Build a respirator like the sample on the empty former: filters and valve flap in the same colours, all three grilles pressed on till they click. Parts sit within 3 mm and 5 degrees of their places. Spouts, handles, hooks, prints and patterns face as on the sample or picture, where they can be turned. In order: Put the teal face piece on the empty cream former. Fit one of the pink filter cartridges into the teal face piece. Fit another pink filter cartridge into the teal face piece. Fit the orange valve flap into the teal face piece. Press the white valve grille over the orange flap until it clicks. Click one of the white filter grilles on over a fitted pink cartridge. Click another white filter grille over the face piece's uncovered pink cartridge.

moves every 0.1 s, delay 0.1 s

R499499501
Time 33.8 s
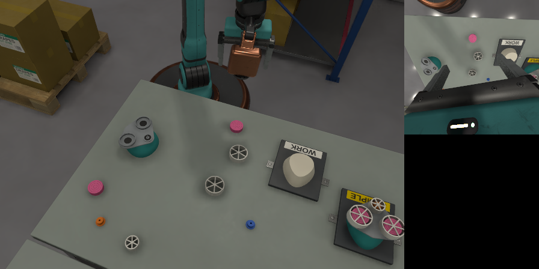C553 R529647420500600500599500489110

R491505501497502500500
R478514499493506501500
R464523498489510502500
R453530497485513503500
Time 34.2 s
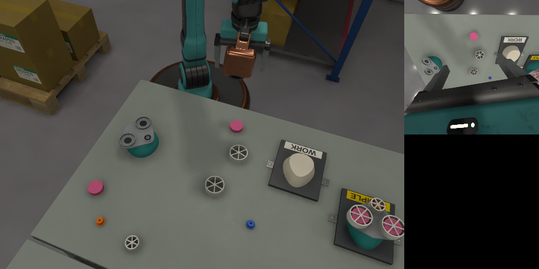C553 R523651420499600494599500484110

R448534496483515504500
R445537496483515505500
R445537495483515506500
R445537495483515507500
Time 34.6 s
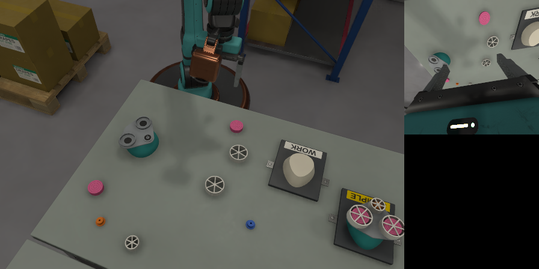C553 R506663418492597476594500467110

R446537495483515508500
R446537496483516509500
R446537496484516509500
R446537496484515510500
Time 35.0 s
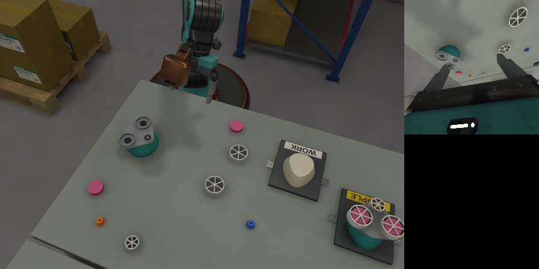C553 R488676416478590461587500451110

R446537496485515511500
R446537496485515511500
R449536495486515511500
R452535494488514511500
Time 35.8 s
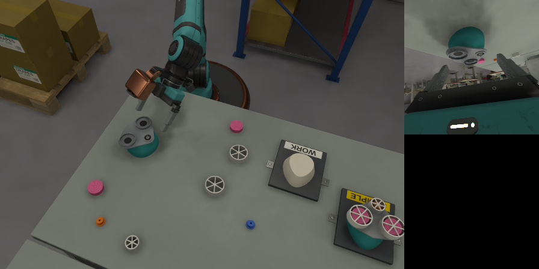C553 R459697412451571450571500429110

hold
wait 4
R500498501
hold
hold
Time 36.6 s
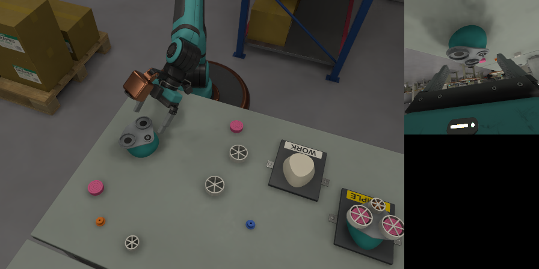C553 R458697411450571450570500429110

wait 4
R490506494500500501500
R481513487
R478520484
R483521487
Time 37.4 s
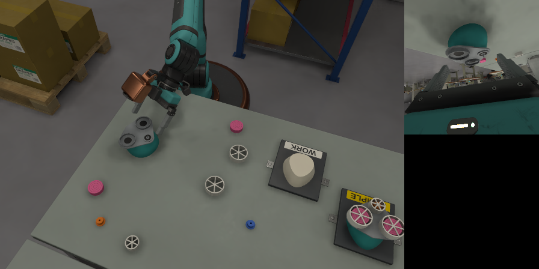C553 R456699410450571450570500429110

R492514494
R497507498
hold
hold
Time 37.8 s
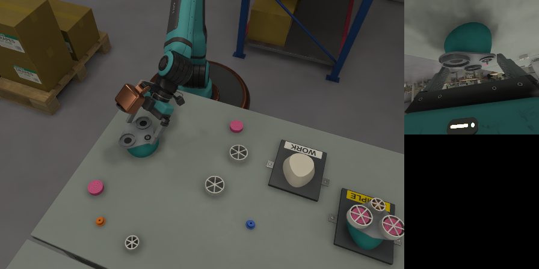C553 R452705406450571450570500429110

hold
R500498501500500500460
R500498501500500500460
R500499501500500500460
R500499501500500500490
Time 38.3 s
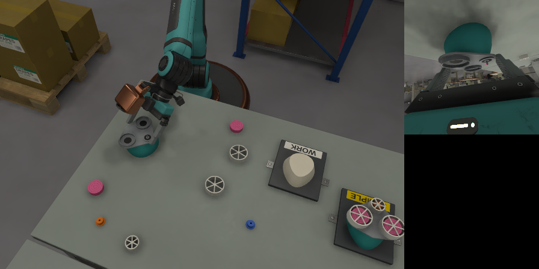C553 R451705406450571450570500429105

R505493500500499500490
R514482497500497500490
R528475494500493500500
R542476491499486500500
R552483488499480500500
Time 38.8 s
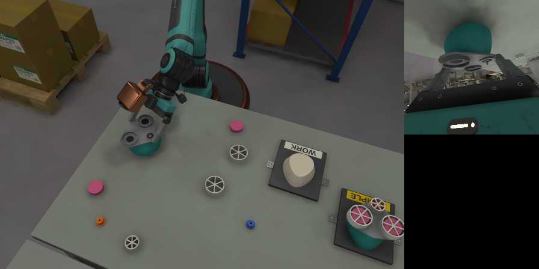C553 R457700405452571449573501432105

R557488487499476500500
R558491486500475500500
R558492486500475499500
R559492486500475499500
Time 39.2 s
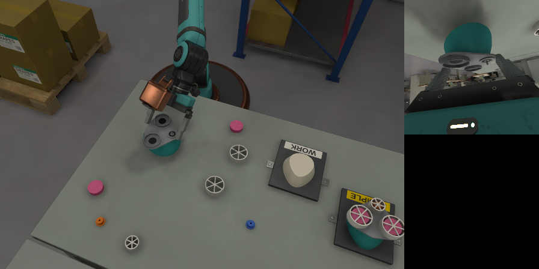C553 R473696401464570439587501450105

R559493487500475499500
R559493487500475499500
R559493487499475499500
R558492487499475499500
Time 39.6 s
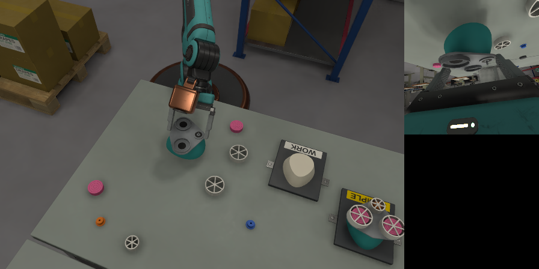C553 R495694396486571431598501480105

R559492487499475499500
R559492487500475499500
R559493487500475500500
R559492487500475500500
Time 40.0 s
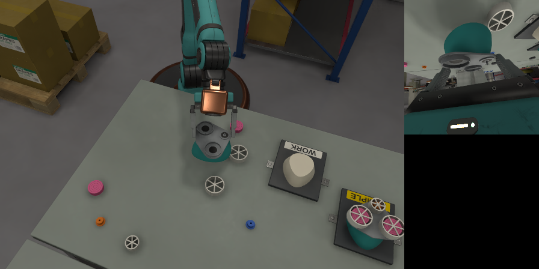C553 R515692391506571430600501509105

R559492488500475499500
R558492488500475499500
R558493488500475499500
R558492487499475499500
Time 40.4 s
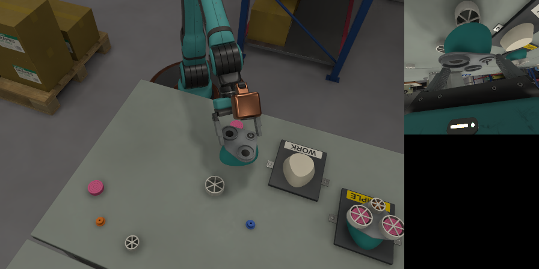C553 R532690388523571434594501533105

R559493487500475499500
R559493488500475499500
R558494488500475499500
R557497489500476499500
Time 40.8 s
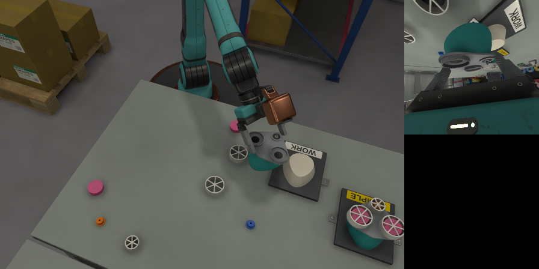C553 R554688383542571444579501561105

R555501489500476499500
R547506490500481499500
R535509493500487499500
R520508496
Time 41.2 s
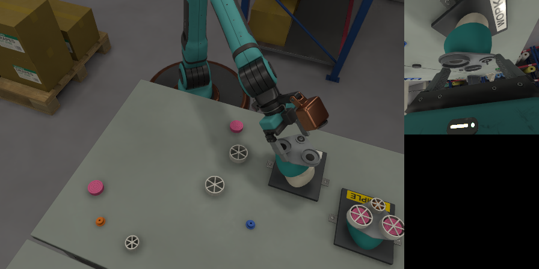C553 R572689379555571457561500579105

hold
R502501501
hold
hold
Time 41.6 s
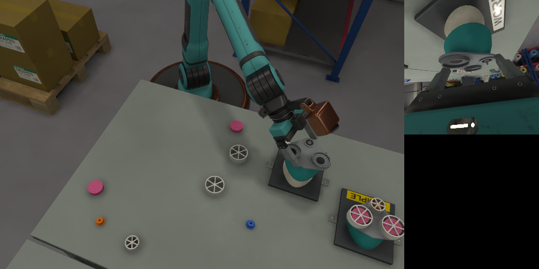C553 R576690379557571459558500581105

R499499501
hold
hold
R498498501
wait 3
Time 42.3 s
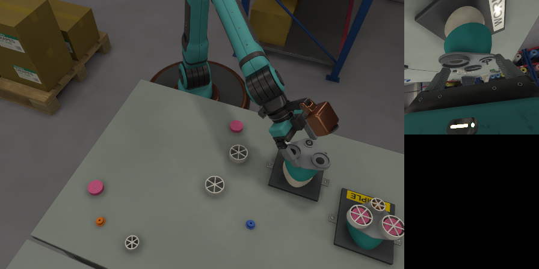C553 R576691379557571459558500581105

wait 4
R499506501
R499513501
R499520501
R499520501
R499518501
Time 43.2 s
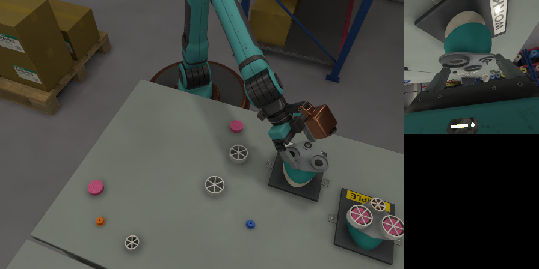C553 R576696379557571459558500581105

R498515501
R499511501
R499508501
hold
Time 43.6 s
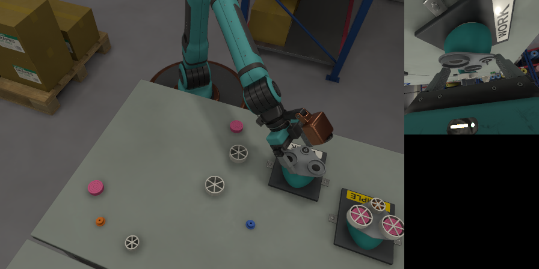C553 R575701379557571459558500581105

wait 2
R499499501
hold
R499499501500500500510
hold
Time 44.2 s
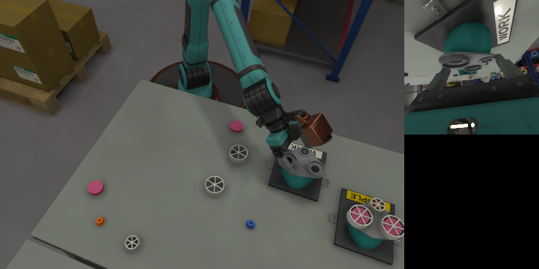C553 R575702379557571459558500581105

hold
hold
R498496503
R494486508
R487476515500502500500
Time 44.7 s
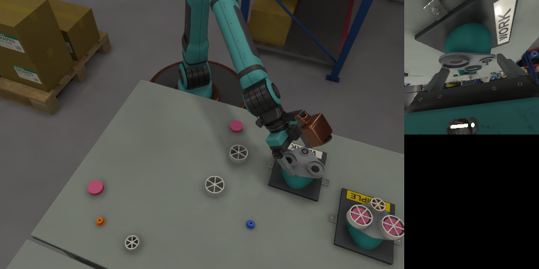C553 R575702379557571459558500581110

R474477529500508500500
R462488541500515500500
R453502550500520500500
R451509552500522500500
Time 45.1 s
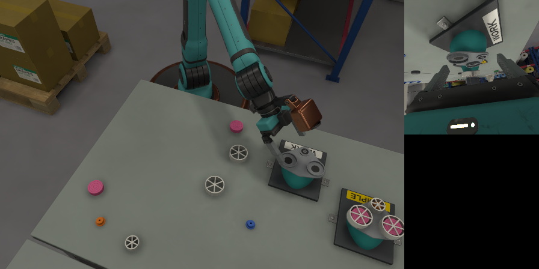C553 R564696390551571452569500573110

R450513552500522500500
R451514552500523500500
R450515553500523500500
R451515552500523501500
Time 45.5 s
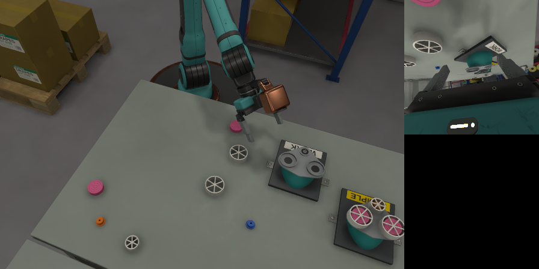C553 R550701405539571441584499555110

R453516549500522501500
R457517544500520501500
R467517532500514501500
R478515520
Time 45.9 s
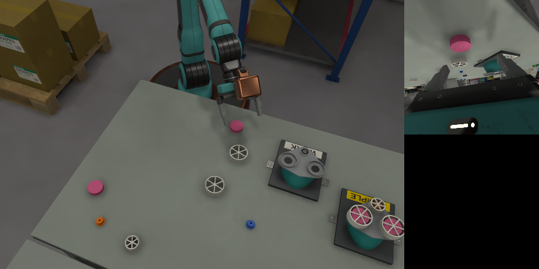C553 R534706421524570433594499533110

R489510509
hold
hold
hold
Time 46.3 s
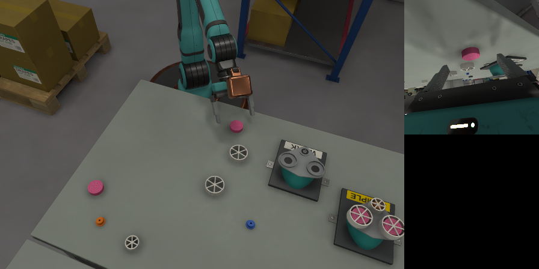C553 R530710425520571432596500529110

hold
hold
hold
R501499501
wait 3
R502503494500501500460
R503508488500501500460
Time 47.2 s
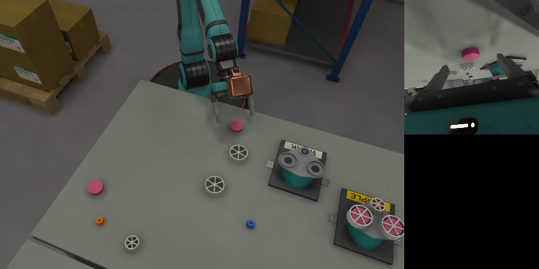C553 R530710425520571432596500529110

R504513486500500500460
R503513490500500500472
R501509496
hold
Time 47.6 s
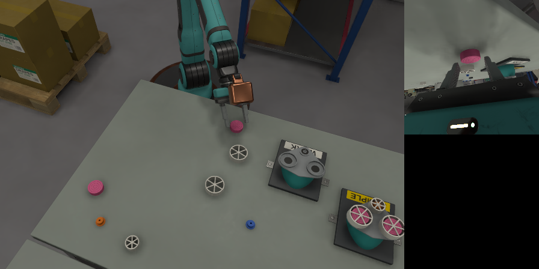C553 R531714421520571432596500529057

hold
hold
hold
R500499501500500500460
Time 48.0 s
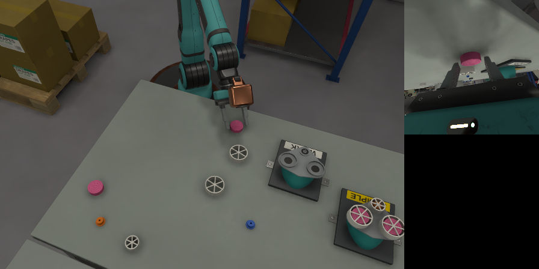C553 R531715420520571432596500528057

R500499501500500500460
R500499501500500500460
R500499501500500500490
R503490498500500500490
R508476493500499500490
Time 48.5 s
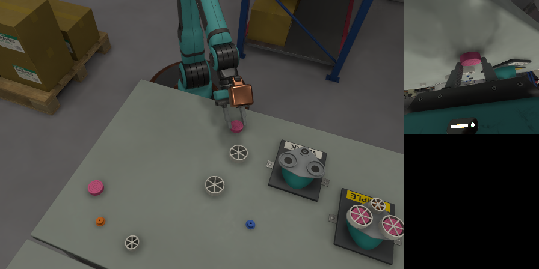C553 R531715420520571432596500528042

R518464483500498500500
R530461472500497500500
R541466462500496500500
R547472456499495499500
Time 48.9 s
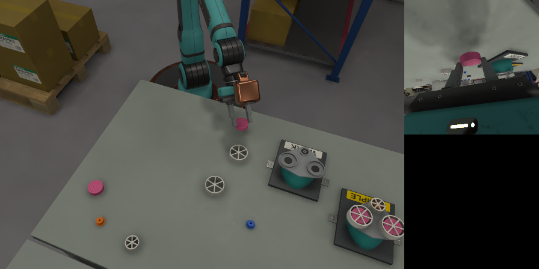C553 R538704414521571433595500531042

R549476454499494499500
R550477454499494499500
R550477453499495500500
R550478453499495500500
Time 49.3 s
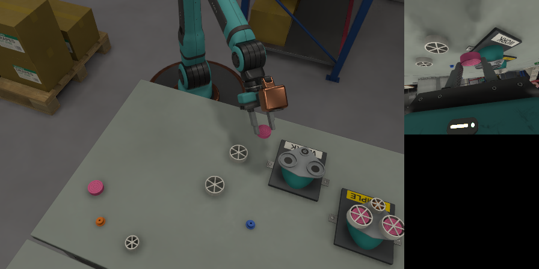C553 R552697400525571434593500536042

R549480453499495499500
R550483453500495499500
R548490454500495499500
R545501457500495500500
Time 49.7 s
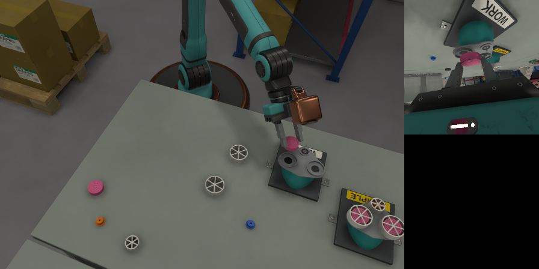C553 R570691384529571436591500541042

R537510465499496499500
R526514476
R514511488499499499500
R505505496
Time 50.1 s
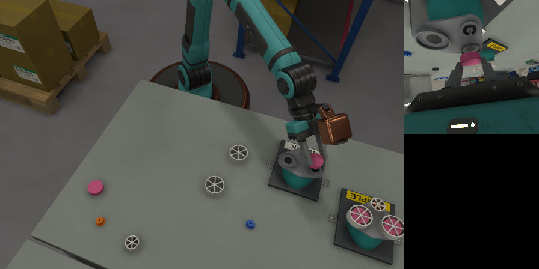C553 R583693371532571437589500545042

hold
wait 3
R499498501
R498497501
hold
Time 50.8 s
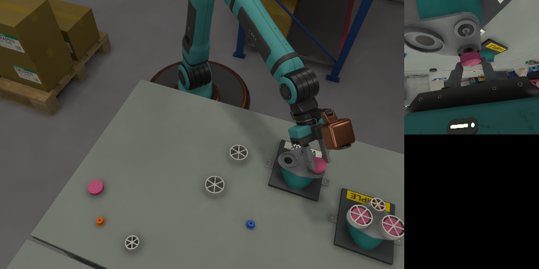C553 R585695370532571437589500545042

hold
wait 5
R499501501
R499504501
R499506501
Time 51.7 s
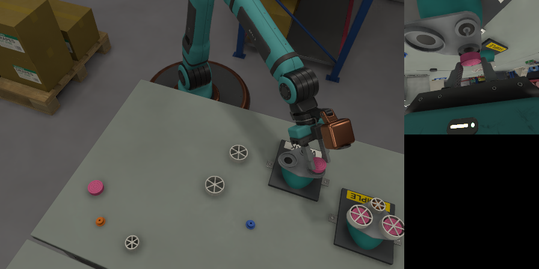C553 R585695370532571437589500545042

R499507501
R499506502
R499506502
hold
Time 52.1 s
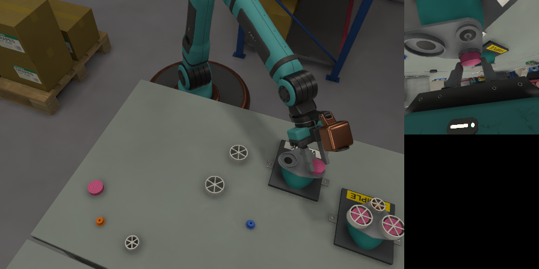C553 R585697370532571437589500545042

hold
hold
R500499501500500500515
hold
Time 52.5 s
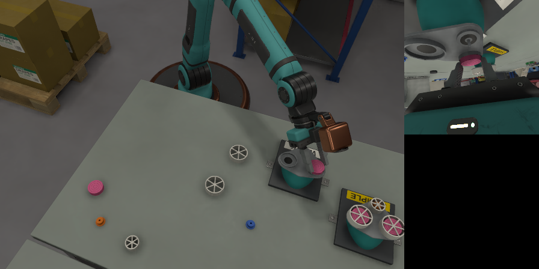C553 R585698370532571437589500546042

hold
R499498501
R498496501
R491484501
R481472501500501500500
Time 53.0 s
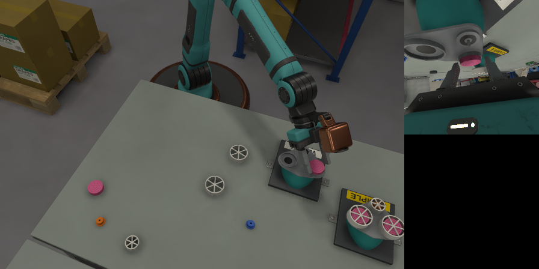C553 R585698370532571437589500546057

R462471501500504500500
R445480501500507500500
R433494500500509500500
R428501500499510500500
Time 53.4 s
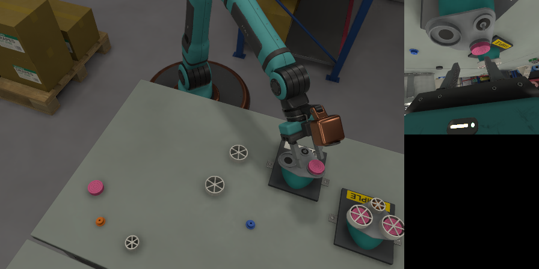C553 R572691370529571436591500541057

R427505501499510500500
R427506501500510500500
R427506501500510500500
R427507501500511500500
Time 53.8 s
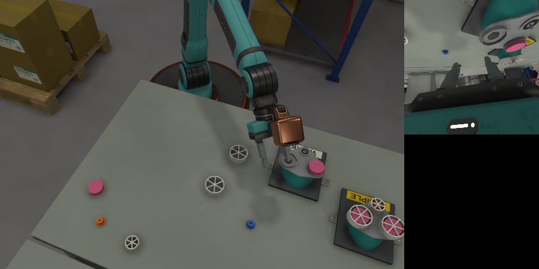C553 R551692369523570433595500532057

R427507501499511501500
R427507501500510501500
R427507501500510501500
R427507501500510501500
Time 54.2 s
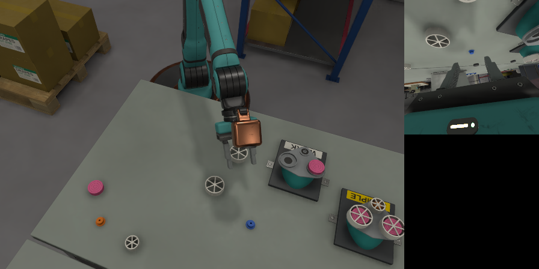C553 R527695369515570430598500521057

R427507501499510501500
R427507501499510501500
R427507500500510500500
R427508501500511500500
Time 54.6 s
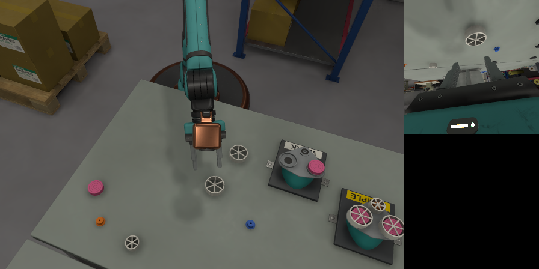C553 R502697369507570429600500510057

R427507500500511500500
R427508501500511501500
R427507500500510501500
R427507501500510501500
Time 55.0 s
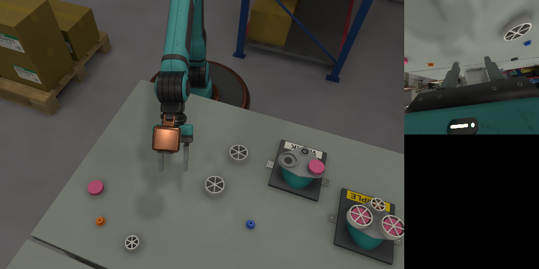C553 R475701369498570429600499496057

R427506501499510501500
R427507501499510501500
R427508500499510501500
R428509499500510500500
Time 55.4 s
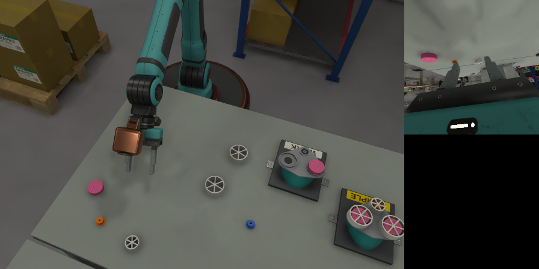C553 R453703368491570429599500487057

R432510498500510500500
R439512497500509501500
R454512496
R470511496500504501500
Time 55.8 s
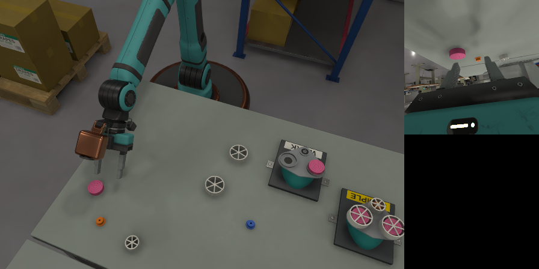C553 R430706367483570430597499476057

R486507497
hold
hold
hold
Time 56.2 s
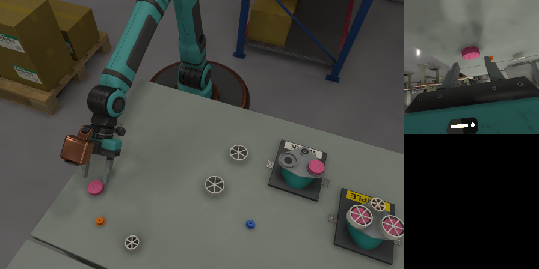C553 R422710366481570431596500473057

hold
hold
R501499500
R502499500
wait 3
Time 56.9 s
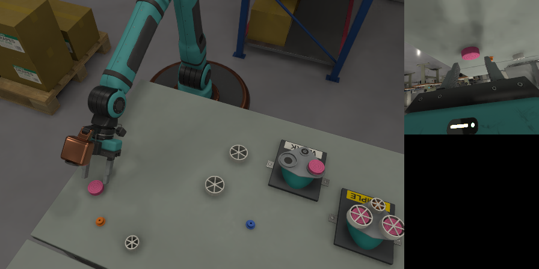C553 R423710366480570431596500473057

R499504494
R497509488
R496513487
R497512491
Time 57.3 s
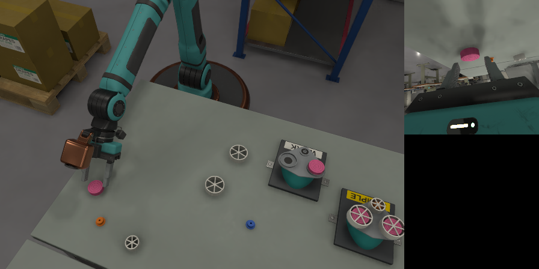C553 R422713362480570431596500473057

R499507497
hold
hold
hold
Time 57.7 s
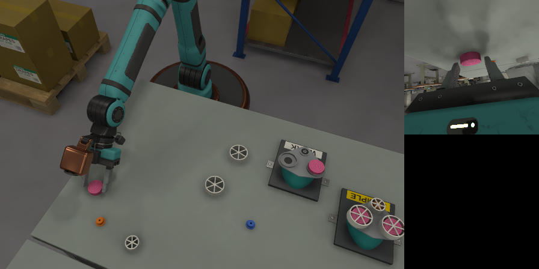C553 R421715362480570431596500473057

R501498501500500500460
R501499501500500500460
R501499501500500500460
R501499501500500500490
R502497501500500500490
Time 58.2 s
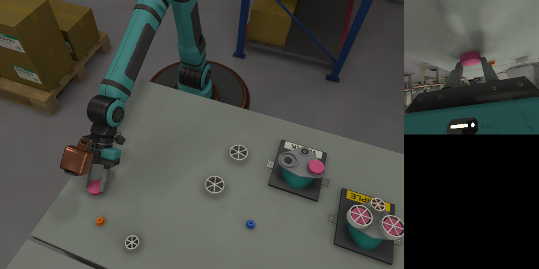C553 R422715362480570431596500473042

R510487502500499500490
R521477503499498500500
R539473505499496500500
R555477506500494500500
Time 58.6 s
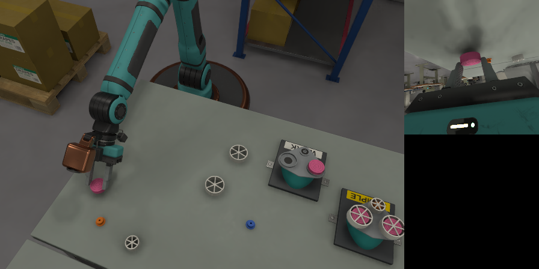C553 R425711362481569430597500474042

R566483506500492500500
R569487506500492500500
R570489507500491500500
R570490508500491500500
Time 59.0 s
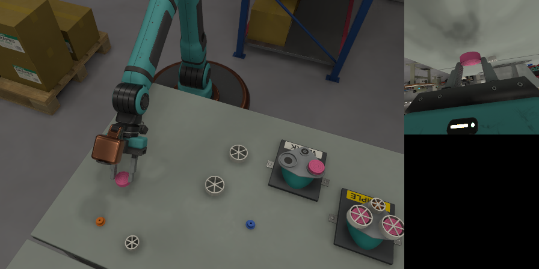C553 R449705364487569429599500483042

R570489508500491499500
R570490508500491499500
R569490507500491499500
R569490507500491500500
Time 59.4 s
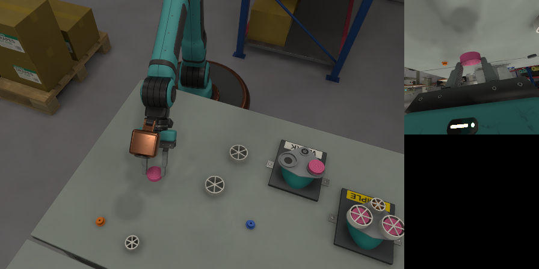C553 R473702367495569428600500493042

R569489507500492500500
R570489507500492500500
R570489508500491499500
R570490507500491499500
